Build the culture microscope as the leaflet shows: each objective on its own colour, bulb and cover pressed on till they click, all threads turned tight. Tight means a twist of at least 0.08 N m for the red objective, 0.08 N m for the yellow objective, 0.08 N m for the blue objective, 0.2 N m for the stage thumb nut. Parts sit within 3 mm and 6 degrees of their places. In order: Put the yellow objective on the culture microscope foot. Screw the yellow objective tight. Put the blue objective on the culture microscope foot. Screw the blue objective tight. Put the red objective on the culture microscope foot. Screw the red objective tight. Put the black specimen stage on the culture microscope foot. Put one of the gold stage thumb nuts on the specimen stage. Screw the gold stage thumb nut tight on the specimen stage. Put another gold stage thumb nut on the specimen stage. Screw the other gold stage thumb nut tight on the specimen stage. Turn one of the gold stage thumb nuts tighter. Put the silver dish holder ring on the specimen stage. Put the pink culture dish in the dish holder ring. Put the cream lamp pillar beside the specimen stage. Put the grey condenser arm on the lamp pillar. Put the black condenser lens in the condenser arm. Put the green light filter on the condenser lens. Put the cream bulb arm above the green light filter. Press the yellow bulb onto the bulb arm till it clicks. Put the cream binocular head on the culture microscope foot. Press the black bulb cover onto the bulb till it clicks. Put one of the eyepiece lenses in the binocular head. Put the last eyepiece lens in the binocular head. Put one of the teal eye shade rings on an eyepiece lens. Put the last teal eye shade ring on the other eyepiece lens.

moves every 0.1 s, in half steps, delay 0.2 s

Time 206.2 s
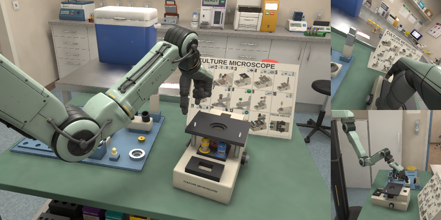C528 R521601443500600500556499583039t520515649i520595650m508552590r487548579e451581362

R415554520498516501500t500503500i500496500
R419558518498516501500t500503500
R421560517500516500500t500505499i500494499
R425558517500514500500t502522495i503479495m500500497r500500497
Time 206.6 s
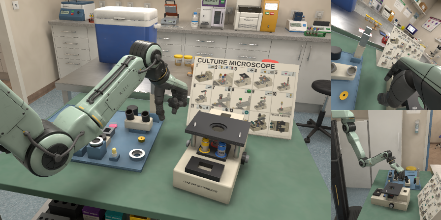C528 R502612447500600500567500574025t519525649i520587650m508552590r487548579e437589359

R431552516500512500500t500502500i500498500m500501500r500500501
R446542513501510502500t500494501i499507501m500500501r500500501
R463530508501508502500t499489502i498512502
R480516504500504500500i499505501
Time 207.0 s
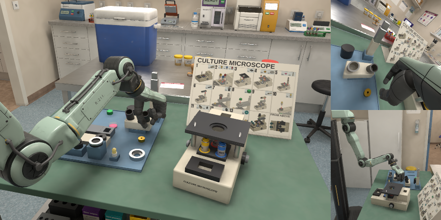C528 R485624451501600500575500566005t521538647i522573647m508552588r487548578e426592356

hold
hold
hold
hold
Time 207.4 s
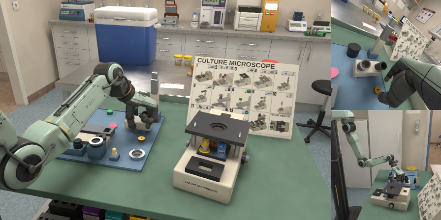C528 R480628452500600500577500563022t520528648i520585650m508552590r487548580e423593354

hold
R500500500
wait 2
R500514500
R499528503
R499532503
R500528500
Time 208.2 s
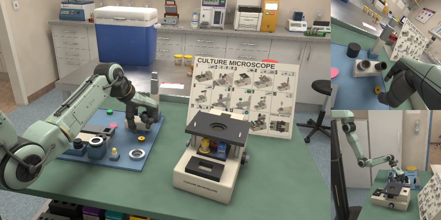C528 R480629452500600500577500564022t519527648i520585650m508552590r487548580e423593354

R499528498
R500526500t500502500i500498500
R500522500t500505500i500495500
R500516500i500495500
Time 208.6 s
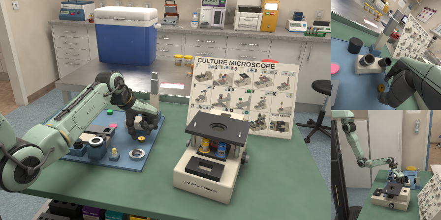C528 R480636452500600500577500564022t519527648i520585650m508552590r487548580e423594353

R500508500t500504500i501495500
Rt500504500i501495500
Ri501495500
Rt500504500i500495500
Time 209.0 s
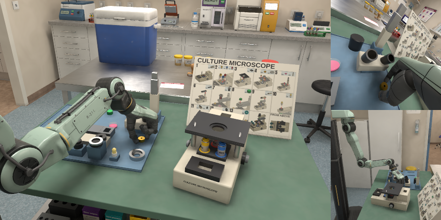C528 R480640452500600500577500564015t520532648i520580650m508552589r487548580e423594353

Rt500501499i500498499
Rt500506498i500494498m500500498r500500498
Rt500510497i501490497m500500496r500500496
Rt501511497
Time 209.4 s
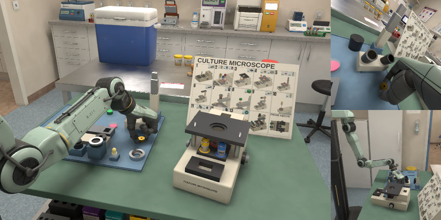C528 R480640452500600500577500564011t520534649i521576650m508552589r487548580e423594353

R500498500i502490497m500500496r500500496
R500482500t501510498m500500496r500500497
R500460500t500510498m500500496r500500497
R505436497m500500496r500501497
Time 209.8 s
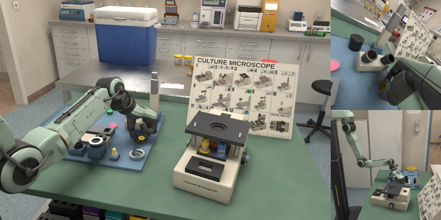C528 R480640452500600500577500564009t520536648i521575650m508552585r487548575e423594353

R512418493
R527410483500502500500m500500496r500501497
R545414474
R565430464m500501497r500501497
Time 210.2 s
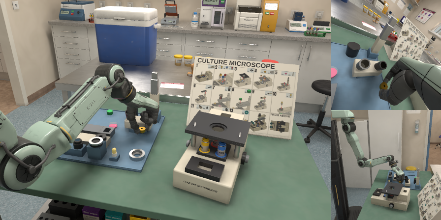C528 R481627452501600500577500564009t520535648i521575650m508553580r487549571e424593355

R579448454498502501500
R587458450500504500500
R587460450
R587460450499502498500
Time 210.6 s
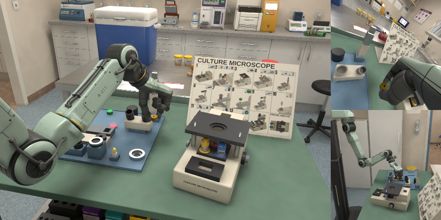C528 R494611444500600500578500563010t520536648i521575650m508553576r487550568e431591357

R585460451499502498500
R579466454
R572470457499502498500
R552488470
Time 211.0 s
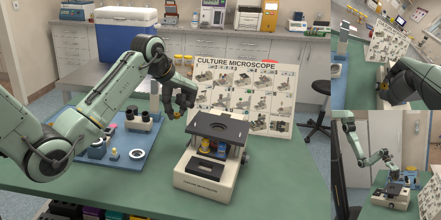C528 R513603433501600500579499561010t520536648i521575650m508554576r487551568e440588357

R529504482
R511508492
R502502499
R500500500500502500500
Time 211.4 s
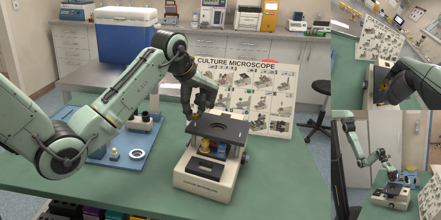C528 R525600426501600500580499561010t520536648i521575650m508554576r487551568e447586356

hold
hold
hold
hold
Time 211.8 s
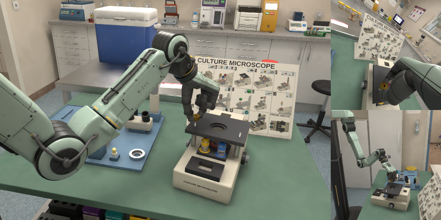C528 R526600426501600500580499560010t520536648i521575650m508554576r487551568e447586356

R498500501
R497504499502498499500
R499508498
R499510498
R500510500
R498510501
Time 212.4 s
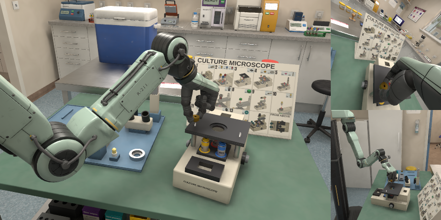C528 R525601426502600501580498561010t520536648i521575650m508554576r487551568e446587355

R498508501
R500508500
R500506500
hold
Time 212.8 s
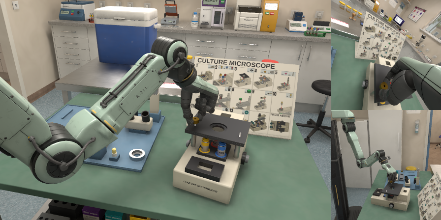C528 R525603426502600501580498561010t520536648i521575650m508554576r487551568e445587354

hold
R500500500t501506499i501494499m500500501r500500501
Rt500499500i500502500m500500502r500499502
Rt499495500i500505500m500500503r500499503
Rt495496500i504503500m500500503
Rt489500500i510499500m500500503r500500502
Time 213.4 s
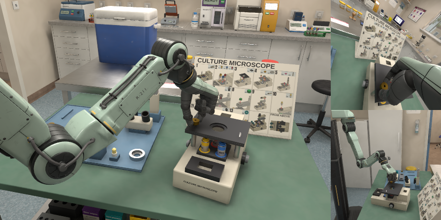C528 R525604426502600501580498561011t520534648i522576650m508553578r487550569e445587354

Rt485506500i514494500m500500503r500500502
Rt487509500i513492500r500500502
Rt494509500i506492500r500500502
Rt502509500i499492499m500500501
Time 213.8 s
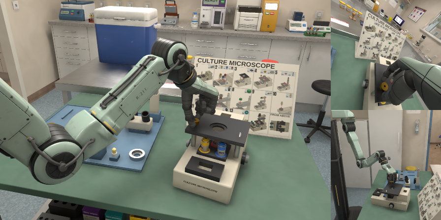C528 R525604426502600501580498561010t506535648i535575650m508553582r487550572e445587354

Rt507509499i495492498
Rt508505499i495494498m500500501r500500501
Ri496496499m500500501
Rt507503500i496497499
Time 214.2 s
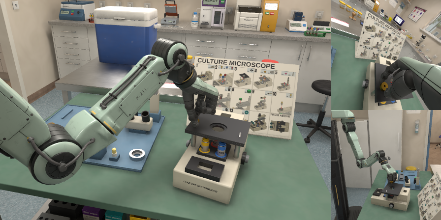C528 R525604426501600501580498561000t505544648i536567650m508553583r486550573e445587354

Rt508503499i495497498m500500501
Rt510503499i494498498
Rt511503499i493497498
Rt511504499i493496498r500499501
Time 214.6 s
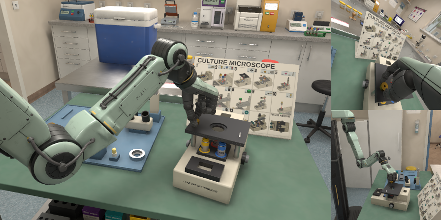C528 R525604426502600501579498561002t508540648i532570650m508553584r486550574e445587354

Rt511506498i494495498
Rt510507498i496494498
Rt506500500i497501500
Rt503498500i498503500
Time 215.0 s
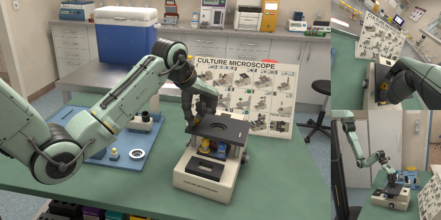C528 R525604426502600501579498561009t517536649i523574650m508553584r487549575e445587354

Rt502496499i499505499
Rt499496499i501503499
Rt492499500i508501500
Rt485504500i514496500
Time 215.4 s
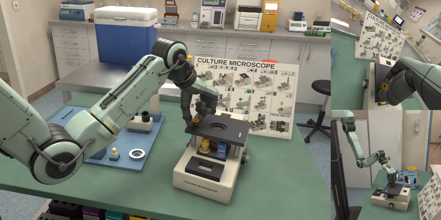C528 R525604426502600501579498561014t521533648i521578649m508553584r487549575e445587354

Rt483508500i515492500
Rt489509500i509492500
Rt498509500i502492500
Rt505509500i496492499
